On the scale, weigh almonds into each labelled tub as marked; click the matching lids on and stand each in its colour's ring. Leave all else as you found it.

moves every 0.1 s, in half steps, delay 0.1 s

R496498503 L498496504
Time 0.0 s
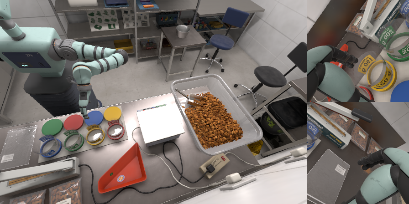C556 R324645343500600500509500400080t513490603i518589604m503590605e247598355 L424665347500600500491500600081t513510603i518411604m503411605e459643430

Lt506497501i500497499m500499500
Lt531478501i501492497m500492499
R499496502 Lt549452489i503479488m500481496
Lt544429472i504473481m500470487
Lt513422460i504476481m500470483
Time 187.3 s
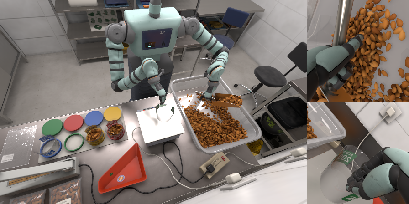C556 R522660359512596476544473414000t514533604i517543606m504543605e455676401 L606681381555583491561468572000t558423568i519462548m505463546e632648462

hold
R497498501
R501508498
R507520495502500501500
R510524494
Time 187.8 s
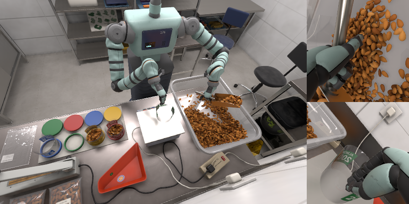C556 R523661359512596476544473414000t514533604i517543606m504543605e454676401 L606680381555583491561468572000t558423568i519462548m505463546e632648462

R508522493
R504512497t503521490i499483492m500494497
R499502502
hold
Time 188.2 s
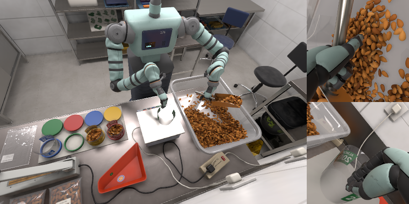C556 R525665357512597477544474414000t514533604i517543606m503543605e453676401 L606680381555583491561468572000t558423568i519462548m505463546e632648462

hold
Rt502516494i499487495m501495498
Rt501505498i500496498m500498499
Rt500499500i501500500m500501500
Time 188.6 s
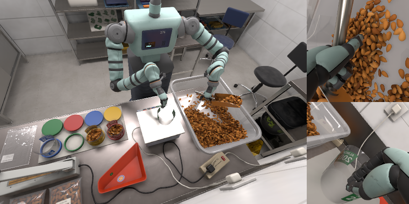C556 R525665357512597477544474414000t514534604i517543606m503543605e453676401 L606680381555583491561468572000t558423568i519462548m505463546e632648462

Rt500499500i502502500m500502500
Rt500499499i501504500m500503500
Rt501499500i500504500m500503500
R497498501t501496500i500508500m500507500
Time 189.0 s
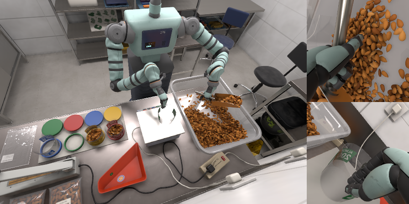C556 R525666357512597477544474414001t513530604i517543606m503545605e453676401 L606680381555583491561468572000t558423568i519462548m505463546e632648462

Rt500488500i500516498m500511500
Rt499489500i501516498m500510500
Rt499494500i501510499
Rm501503500
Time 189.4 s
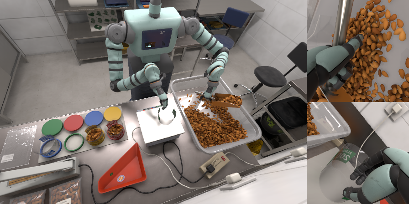C556 R525666357512597477544474414015t513524604i517552605m503553605e453676401 L606680381555583491561468572000t558423568i519462548m505463546e632648462

Ri500499501
R497492501
R496466503
R496440503
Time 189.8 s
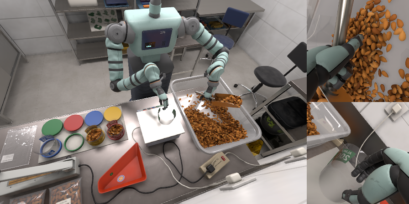C556 R525665357512597477544474414024t513521604i517558605m504557605e453676401 L606680381555583491561468572000t558423568i519462548m505463546e632648462

R488432501502496501500e534480475
R472434497502492501500e506470460
R440442489504482500500e468472462
R410450481509472500500
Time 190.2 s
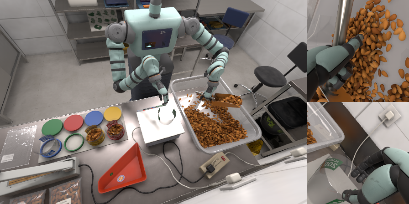C556 R522652357512597478547475415024t513521604i517558605m504557605e459672395 L606681381555583491561468572000t558423568i519462548m505463546e632648462

R398454479509468500500
R397458481509468500500
R399456480509468500500e418462479
R399456480509468500500e423458484
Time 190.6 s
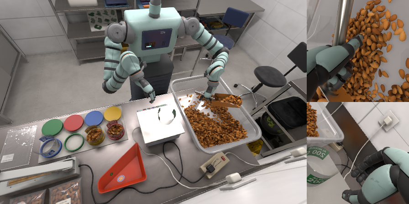C556 R502642352516598488565480426024t513521604i517558605m504557605e443666390 L606680380555583491561468572000t558423568i519462548m505463546e632648462

R401456481511468501500e423452486
R401456481511468501500e427448488
R401456481509468500500e431444493
R401456481509468500500e426434499
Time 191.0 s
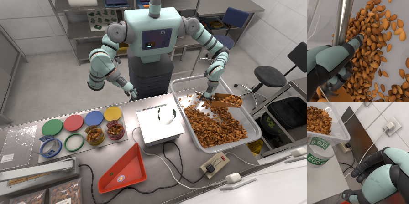C556 R480633348518598499581485443024t513521604i517558605m504557605e426655387 L606680381555583491561468572000t558423568i519462548m505463546e632648462

R401456481509468500500e421422503
R401456481509468500500e423414509
R403456482508468502500e433404512
R409458483508470502500e445400514
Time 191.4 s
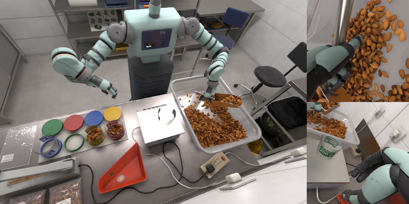C556 R458624343517598510593488464024t513521604i517558605m504557605e409639388 L605681381555583491561468572000t558423568i519462548m505463546e632648462

R443472492504482500500e470436509
hold
hold
hold
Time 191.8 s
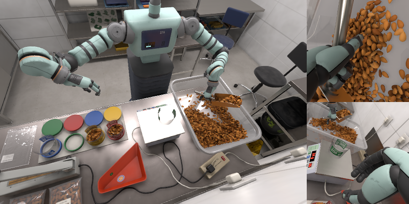C556 R445618341515598516597489477024t513521604i517558605m504557605e401625390 L605680380555583491561468572000t558423568i519462548m505463546e632648462

hold
hold
R501498503
R503498504
R504498505
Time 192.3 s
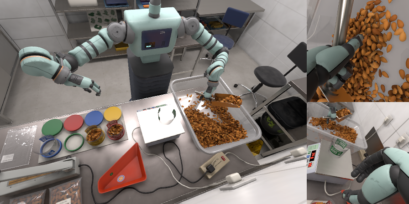C556 R446619341514598516597489477024t513521604i517558605m504557605e401625390 L605680380555583491561468572000t558423568i519462548m505463546e632648462

R503498504
hold
hold
L462486495505502507500
L422476488510506515500
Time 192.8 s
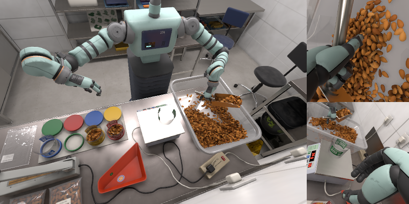C556 R446619341514598516597489477024t513521604i517558605m504557605e401625390 L605680380555583491561468572000t558423568i519462548m505463546e632648462

L408472485513508518500
L407470487513506518500
L407470487513506518500
L409472488512506520500e464496436
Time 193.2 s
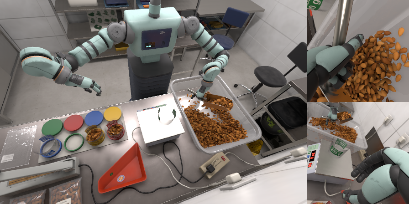C556 R446619341514598516597490477024t513521604i517558605m504557605e401625390 L590677378545589496567469567000t558423568i519462548m505463546e628646449

L411472489512506520500e461498438
L412472487510506519500
L412472487510506519500
L418474488511506517500
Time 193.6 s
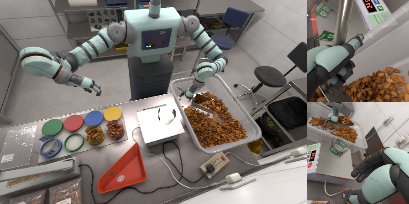C556 R446619341514598516597490477024t513521604i517558605m504557605e401626390 L566671374531595505575473560000t558423568i519462548m505463546e620644435

L449484493506504510500
L484492500
hold
hold
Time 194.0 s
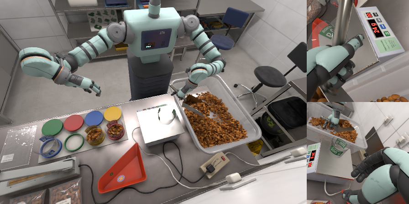C556 R446619341514598516597489477024t513521604i517558605m504557605e401626390 L554668372523597510579476557000t558423568i519462548m505463546e614642427

hold
hold
L502496501
L504496502
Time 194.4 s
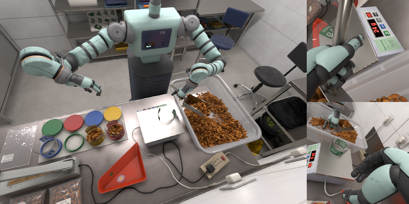C556 R446619341514598516597489477024t513521604i517558605m504557605e401626390 L555668372523597509579476557000t558423568i519462548m505463546e614643428

hold
hold
hold
hold
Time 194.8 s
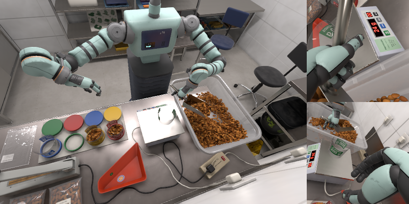C556 R446619341514598516597489477024t513521604i517558605m504557605e401626390 L555668372523597509579476557000t558423568i519462548m505463546e614643428

L502484501490500490500
L498472499482500479500
L469476504484500483500e478484473
L434484508491500491500e459494462
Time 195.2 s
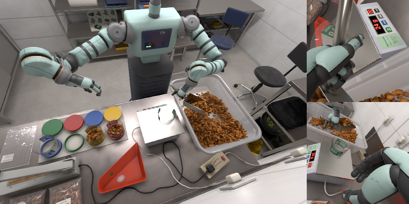C556 R446619341514598516597489477024t513521604i517558605m504557605e401626390 L555666372530595503577474558000t558423568i519462548m505463546e614640426

L416490509
L408492512
L405494513
L405494513e429494462
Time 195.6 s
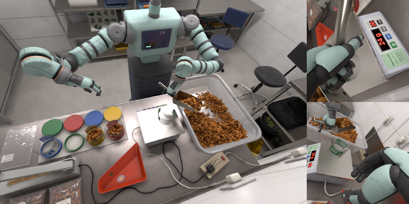C556 R446619341514598516597489477024t513521604i517558605m504557605e401626390 L541664373534594500576473559000t558423568i519462548m505463545e604638417

L405492513e423496466
L407492514
L407494514
L408494512
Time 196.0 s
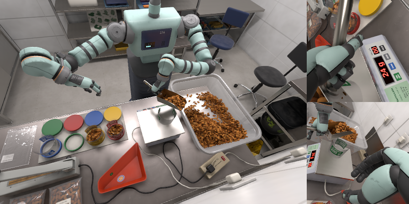C556 R446619341514598516597490477024t513521604i517558605m504557605e401625390 L517663375534594500576472559000t558423568i519462548m505463545e587635409

L420492509502500505500
L439488508506500510500
L467484507512500520500e480518503
L491482504516500525500
